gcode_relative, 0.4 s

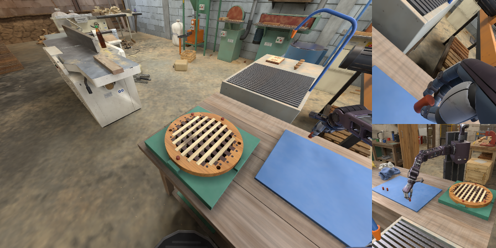R 543 -588 79, -1 0 -100, 72 -69 0, 7, tips 13 30 104, 21 52 106, 6 46 105, -8 33 49, -18 34 44. Base. Camera 133 -2 537, 71 1 -70, 2 -100 0

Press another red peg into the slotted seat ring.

G91 G1 X1.0 Y24.4 Z7.2 A-0.2 B-0.4 C1.9 S0.0
